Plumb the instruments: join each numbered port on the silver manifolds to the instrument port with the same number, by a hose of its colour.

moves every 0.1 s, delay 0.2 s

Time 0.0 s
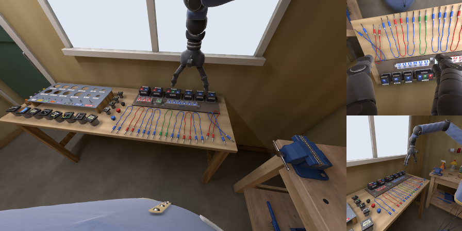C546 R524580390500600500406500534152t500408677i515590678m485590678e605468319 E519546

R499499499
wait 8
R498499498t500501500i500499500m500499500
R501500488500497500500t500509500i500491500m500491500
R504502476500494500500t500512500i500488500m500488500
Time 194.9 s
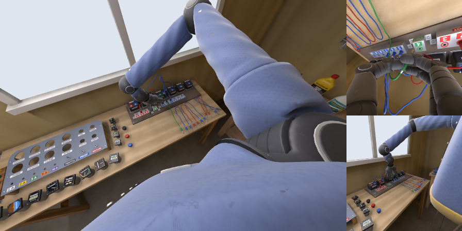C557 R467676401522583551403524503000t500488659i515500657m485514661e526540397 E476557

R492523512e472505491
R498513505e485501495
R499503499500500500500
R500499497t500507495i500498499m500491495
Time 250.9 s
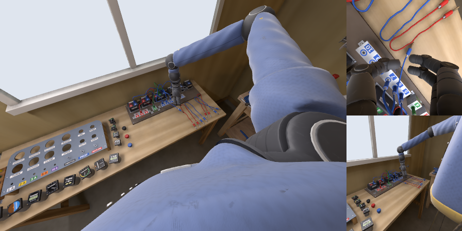C557 R515691410518598491482495402017t500480659i515519660m485519660e589546395 E476557

R503527495498500497500
R500512499
R499503498
hold
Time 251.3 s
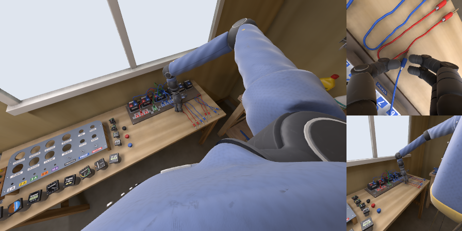C557 R519705406527595485480490403017t500480659i515519660m485519660e579556397 E476557

hold
R499499499
R499501500501499502500
R499503501502498503500
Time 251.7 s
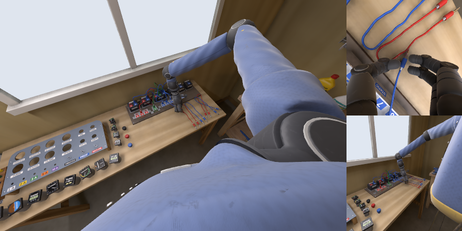C557 R518705406527595485480490403016t500480659i515519660m485519660e578557397 E476557

R500503501503497504500
R499504500
R500504499
R499504499
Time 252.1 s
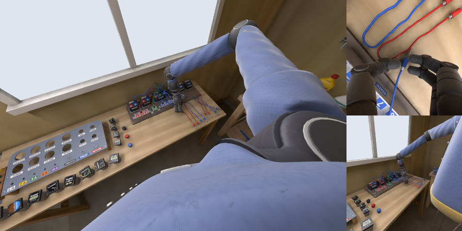C557 R518707407523597488483492402016t500480659i515519660m485519660e581558397 E476557

R499504499
R499503498
R500503498
hold
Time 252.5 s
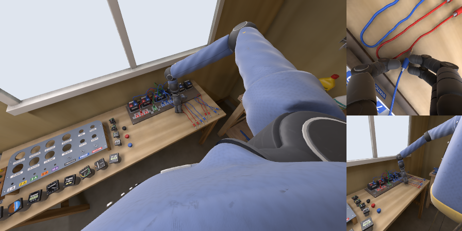C557 R518710407523597489483492402016t500480659i515519660m485519660e581559397 E476557

R500500499
hold
hold
Rt500501500i500498500m500497500
Rt500504500i500495500m500495500
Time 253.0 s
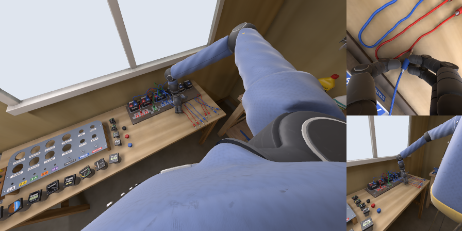C557 R518711407523597489483492402016t500480659i515519660m485519660e580560397 E476557

Ri500495500m500495500
Rt500504500i500495500m500495500
Rt500504500i500495500m500495500
Rt500499500i500495500m500499500
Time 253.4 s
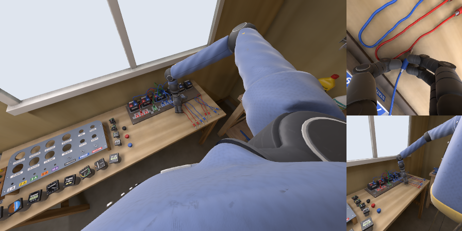C557 R518711407523597489483492402009t500483659i515514660m485514660e581560397 E476557

Ri500495500
Rt500502499i500499500m500498499
Rt500506497i500498498m500495498
Rt500509495i500496496m500492496
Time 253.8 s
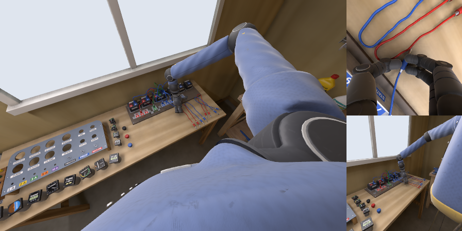C557 R518711407523597489483492402006t500483659i515509660m485513661e581560397 E476557

Rt500509495i500495496
Rt500506497i500497499m500494497
hold
hold
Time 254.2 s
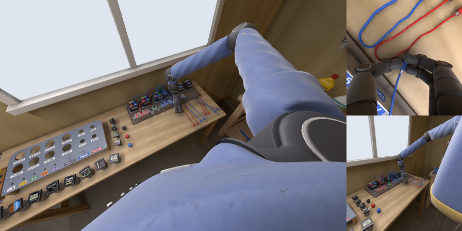C557 R518711407523597489483492402002t500486659i515509659m485512660e580560397 E476557

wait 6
Rt500503498i500499499m500496498
Rt500501500i500499500m500499500
Rt500499500i500501500m500501500
Rt500497500i500503500m500503500
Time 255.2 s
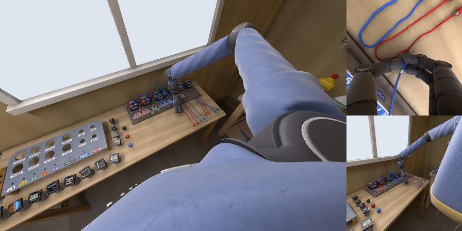C557 R518711407523597489483492402002t500486659i515509659m485512660e581560397 E476557

Rt500496500i500504500m500504500
Rt500494500i500508500m500506500
Rt500496500m500504500
Rt500499500
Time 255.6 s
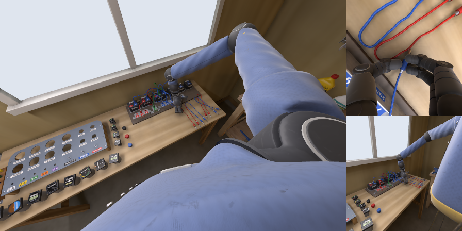C557 R518711407523597489483492402008t500483659i515511659m485515661e581560397 E476557

Ri500503501
hold
Rm500500499
hold
R499493499
R499480499501500501500
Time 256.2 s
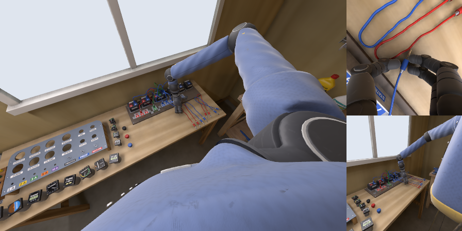C557 R518711407523597489483492402016t500480659i515518660m485519660e581560397 E476557

R498466503503497503500e513478499
R494455512509491506500
R488450522514485510500
R485453529517481514500
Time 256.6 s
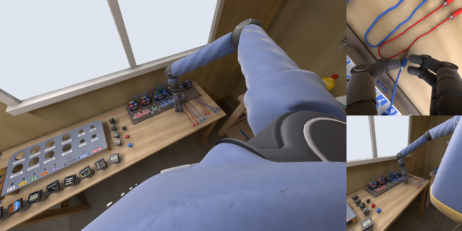C557 R518704407521597491485494401016t500480659i515519660m485519660e584555396 E476557

R478467533516481514500e536483488
R468490535511487510500
R460508530506493506500
R463512516503497503500
